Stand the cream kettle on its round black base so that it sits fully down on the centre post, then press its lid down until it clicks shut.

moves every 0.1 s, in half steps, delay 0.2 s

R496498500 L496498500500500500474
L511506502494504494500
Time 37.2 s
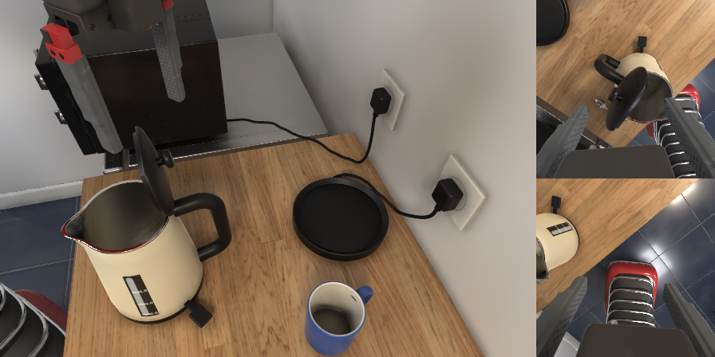C549 R429561273500600500448500415080e382499259 L470562325500600500448500415080e428500350

L533522507486514485500
L552534514478520478500
L559538518472524472500
L559534523470526468500
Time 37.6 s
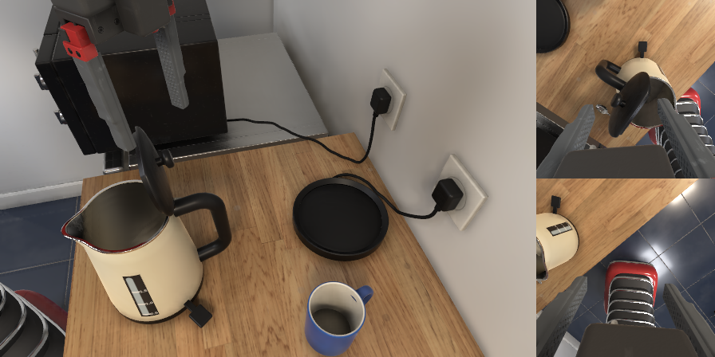C549 R428561273500600500448500414080e382499259 L473564325503600496445499416059e428501351

L554528527468526467500
L548524533468526467500
L541524540469528466500
L530528548472530469500
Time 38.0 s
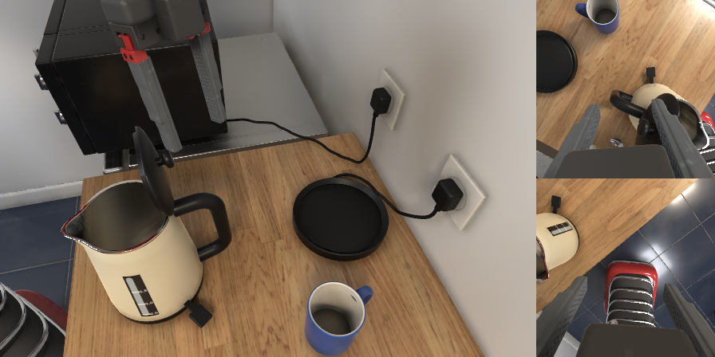C549 R429561274500600500448500414080e382499259 L482570329517596479434495425054e426511361

L520530553474532469500
L504534553478536471500e476590560
L492540553480538475500e476590553
L480542551483542478500
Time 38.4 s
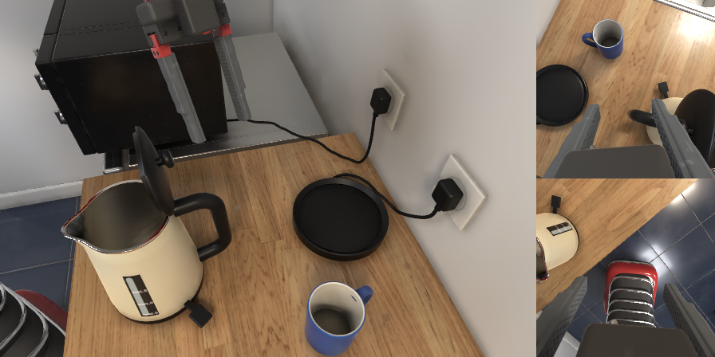C549 R429561274500600500448500414080e382499259 L487575336526589462422497438054e423523373

L466548550487544483500
R497498498 L453546549487546486500e485552561
L440540551485548489500e483540569
L444530544488538493500e488524565
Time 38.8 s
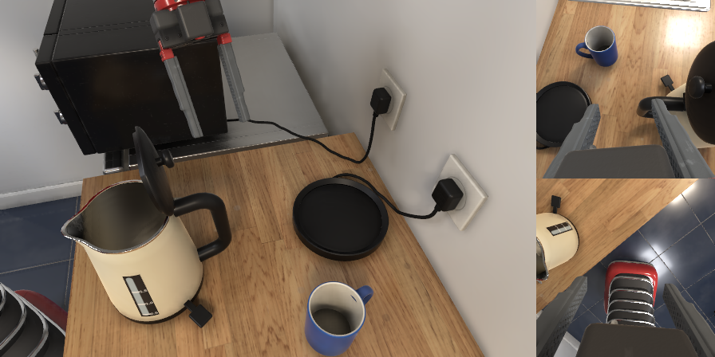C549 R429561274500600500448500414080e382499259 L485582344526581448410501457054e419536382

L461516528
L478506510497512498500
hold
hold
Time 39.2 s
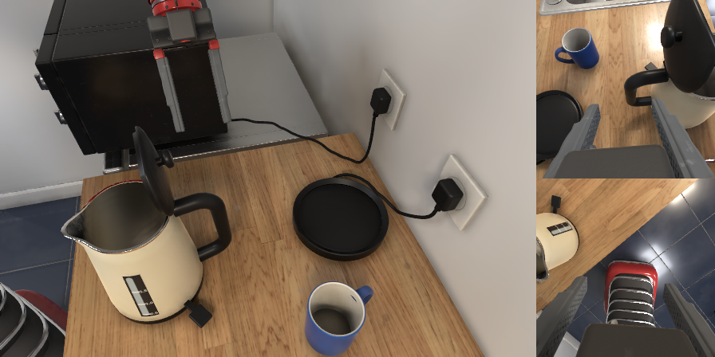C549 R428561274500600500448500414080e382499259 L478586351519577439403503474054e416542391

hold
hold
hold
L496496500
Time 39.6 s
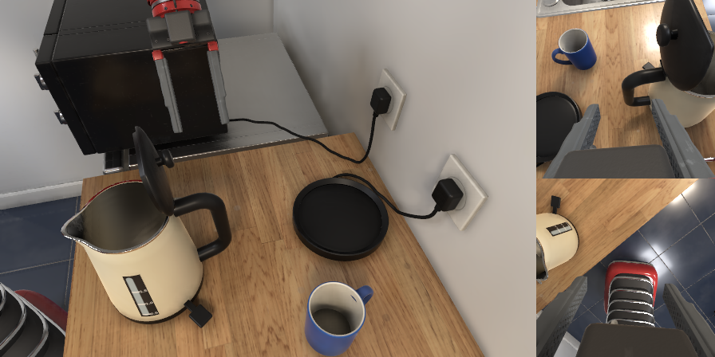C549 R429561273500600500448500414080e382499259 L477587351518577438403503476054e416542392

L494494499
hold
hold
hold
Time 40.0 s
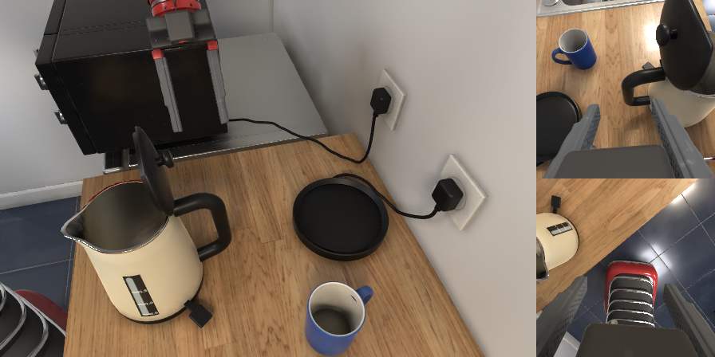C549 R429561274500600500448500414080e382499259 L477587351518577438403503476054e416542392

hold
R496502500 L496500500
R496514500e502514501 L496514500e503514502
R497532498e502532501 L496532500e503532502
R497550498e503550502 L496550500e503550502
R497558498e503560502 L496558500e504560500
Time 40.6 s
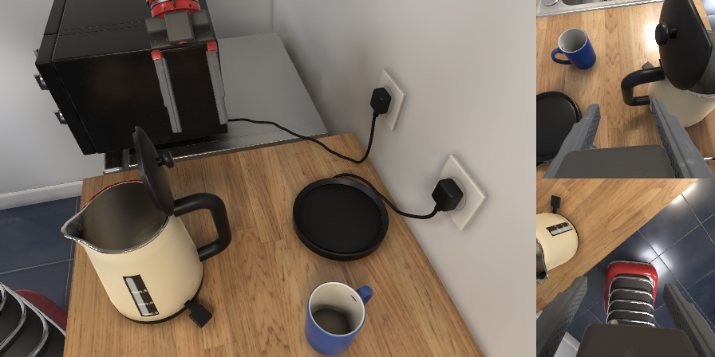C549 R428563274500600500448500414080e382500259 L477588351518577438403503476054e415542392

R497556501e503558502 L496556500e504558500
R496544500e502546501 L496542500e504546500
R496524500 L496524500500500500500
L496508500
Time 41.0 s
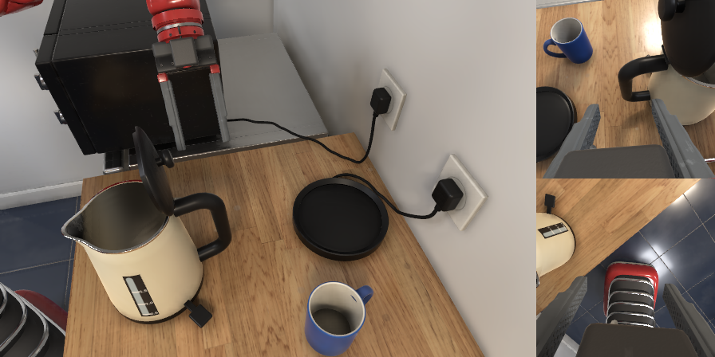C549 R429572273500600500448500414080e382508259 L477597351518577438403503476054e415551392

hold
L497498498
hold
hold
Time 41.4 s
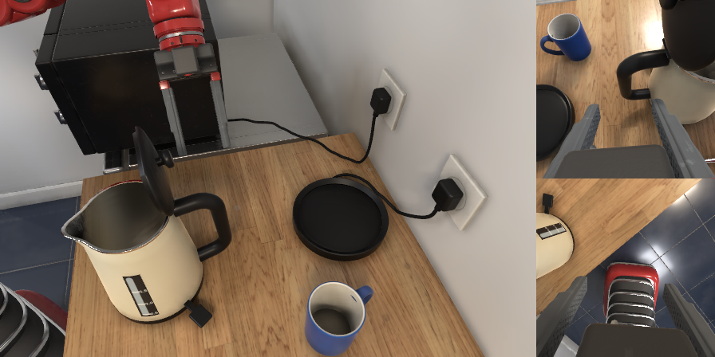C549 R428574273500600500448500414080e382511259 L477599351518577438403503476054e415554392

hold
L504532473
L512568444
L519598421
L524604412
L521596420
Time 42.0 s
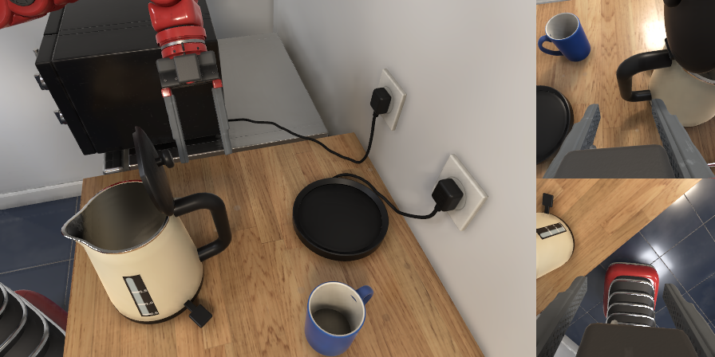C549 R428574274500600500448500414080e382511259 L477603348517577438403503476054e416556390

L517582431
L513564445
L507550456
L505532471
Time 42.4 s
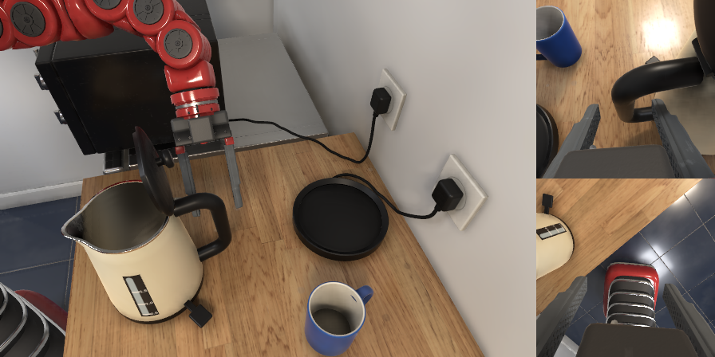C549 R429574273500600500448500414080e382512259 L482619336517577438403502476054e420562382

hold
hold
L499498497501500498460
L498496499500500500460
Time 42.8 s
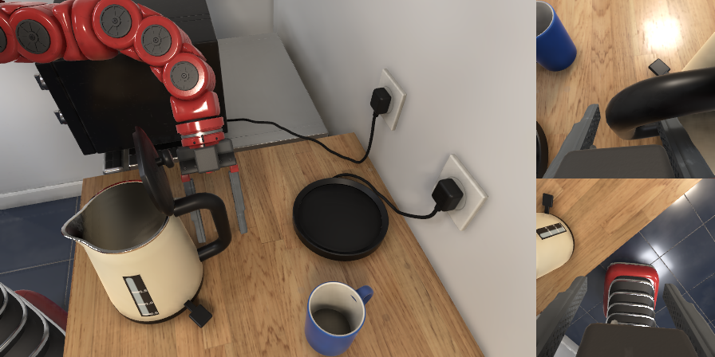C549 R429574273500600500448500414080e382512259 L483626330517577438403503476054e421566378

L498496499500500500460e506494501
hold
L496498500500500500461
hold
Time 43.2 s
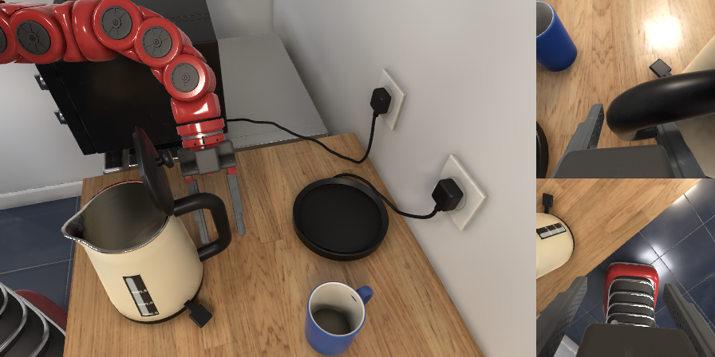C549 R428574273500600500448500415080e382512259 L483626330518577438403503476039e422565378

L496494500
L496480500
L496460500
L496432500
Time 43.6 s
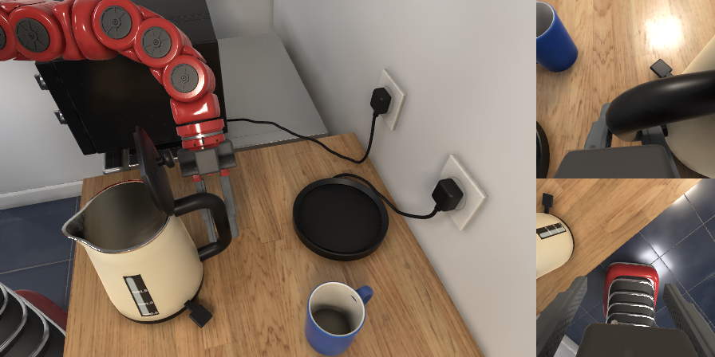C549 R428574274500600500448500414080e382512259 L483626330518577438403504476023e421565379

L491414499
L491426499
L490446501
hold
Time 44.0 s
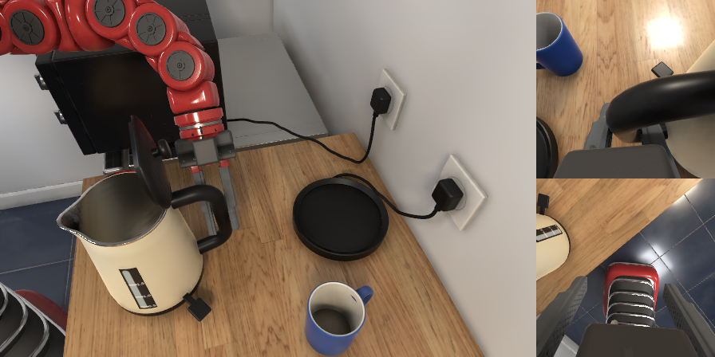C549 R429574274500600500448500414080e382512259 L484619330519577439403505476023e421561379

hold
hold
hold
L491494499499500506500
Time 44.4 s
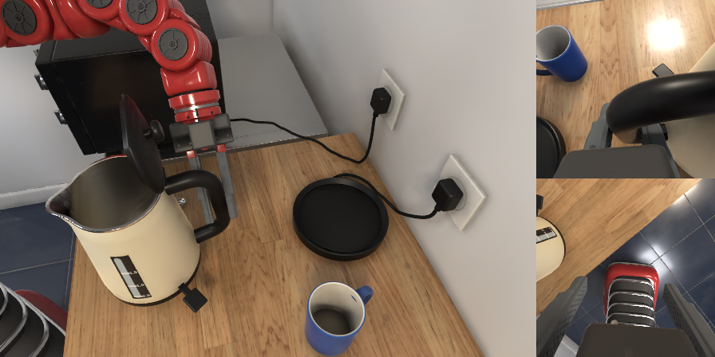C549 R429574273500600500448500414080e382512259 L484613330519577439403505476023e420559379

L491494499498500508500
L506492513495494509500
L533490535491484511500
L561488561490472508500e537496531
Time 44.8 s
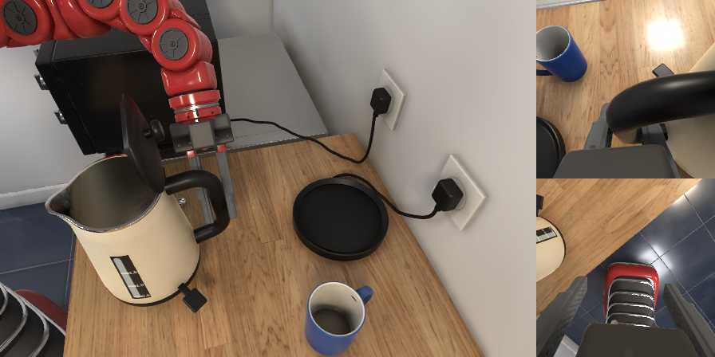C549 R429574273500600500448500414080e382512259 L483613330519577439403504476023e420559379

L581482580492462507500e537484536
L588480588496454502500e531474534
L583480588498450503500e524466530
L573482585498450503500e517462526
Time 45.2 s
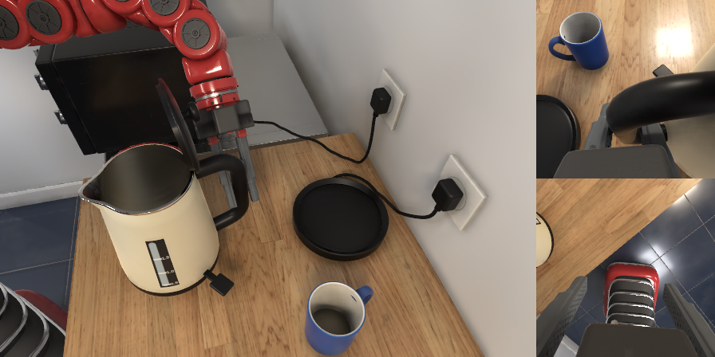C549 R429574274500600500448500414080e382512259 L493613339525575439407500462023e425559383

L564486581500450504500e511464525
L556486579498448503500e509464519
L548486577498448503500e505462515
L539488572497448505500e501460510
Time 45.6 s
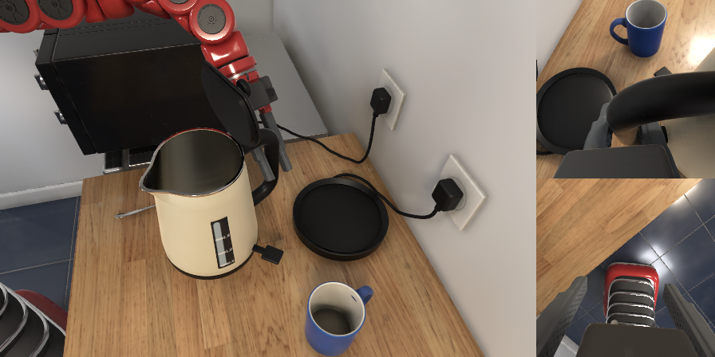C549 R429574273500600500448500414080e382512259 L506611352541575448421501439023e427555387

L531490569497448505500e501458505
L526492566498448503500e504456500
Re503488502 L522494561496450502500e504454493
Re503488502 L521492556496450502500e509452484
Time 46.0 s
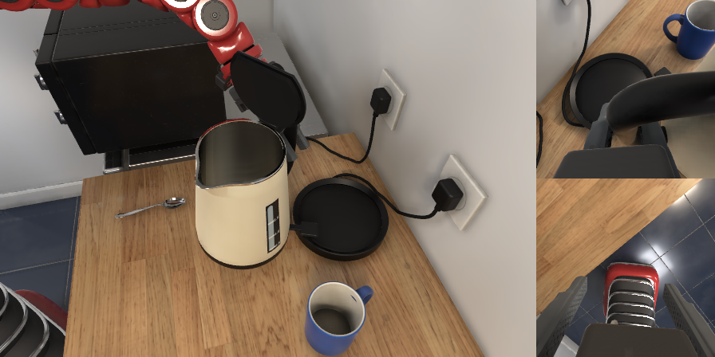C549 R429574274500600500448500414080e382513259 L514611363554575462441502419024e427549389

L513496554496448502500e509460480
L511494548496448502500e512462472
L507496543496448502500e514466464
L503496539496450502500e521466457
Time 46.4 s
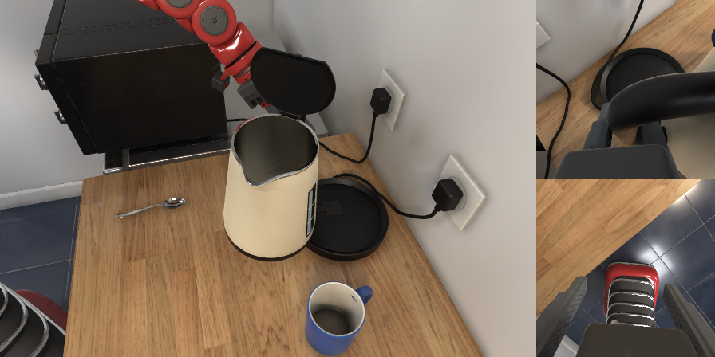C549 R429574274500600500448500414080e382511259 L518611372562576478465502406024e428542387

L504494537496448500500e526464448
L500496532496448500500e534462439
L498494527496448500500e538466432
L496496519496450500500e536474431
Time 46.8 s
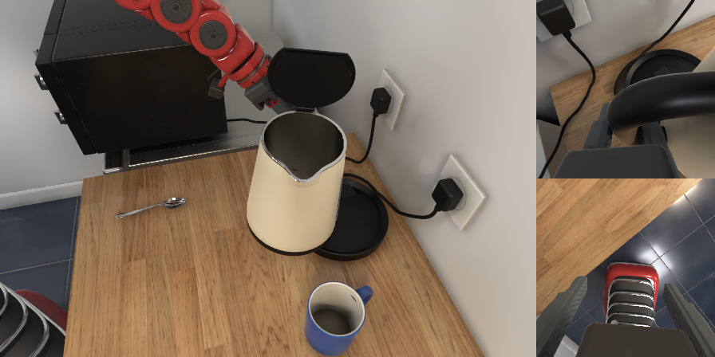C549 R429574273500600500448500414080e382512259 L520612378565576496492502400024e430536380

L494498510496452500500e529490443
L496500507496452500500e520510454
L499500506498452499500e507538469
L500500507498452496500e496566479
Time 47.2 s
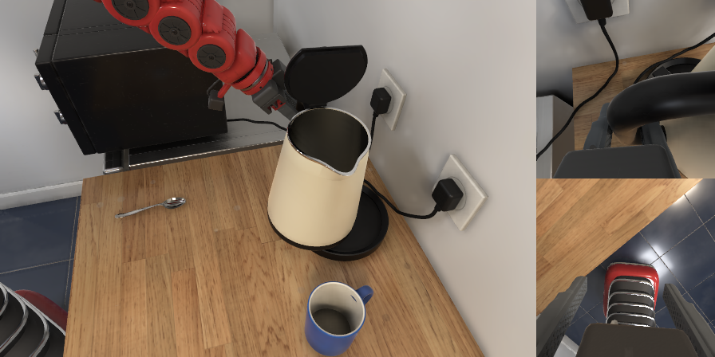C549 R429574274500600500448500414080e382512259 L520613382563576514519502402024e436530369

L500498504499450495500
L498496499497456494500
R496496500 L498492499497468494500
L496490500
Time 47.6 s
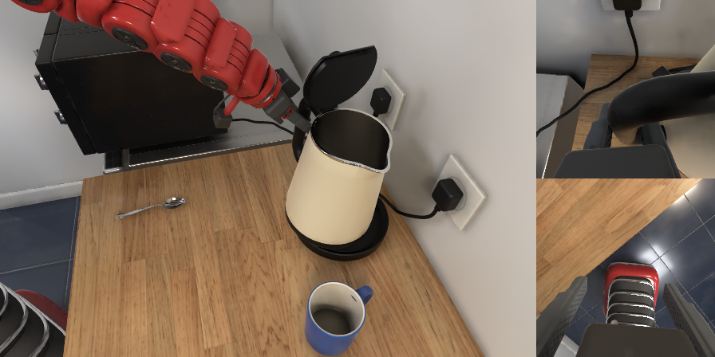C549 R429574274500600500448500415080e382512259 L520615383556577531543504410024e436537364

R494498499
hold
R494496499 L494492499494502494500
hold
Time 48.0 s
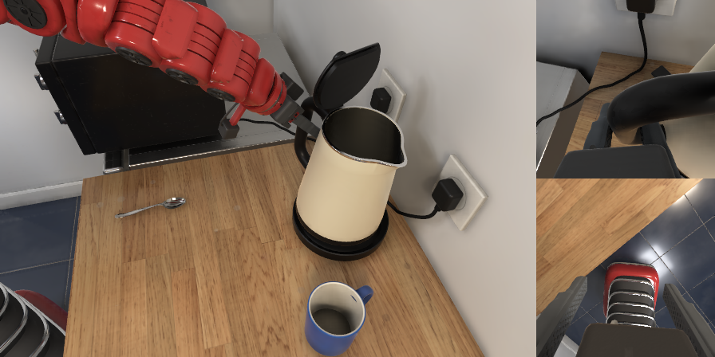C549 R429574274500600500448500414080e382513259 L521615383553576537553504415024e437543361

hold
L497490498
hold
L497490498496500495500
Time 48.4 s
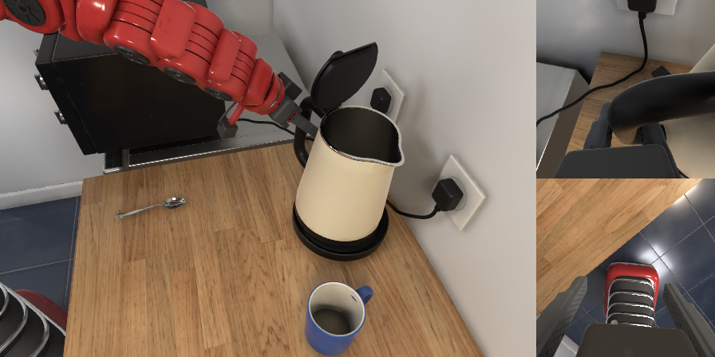C549 R429574274500600500448500414080e382513259 L520615383554576536553503415024e436542362

L500496500495498493500
L502504504495500485500
L503510502495500485500
L500514500
L497514498495500493500
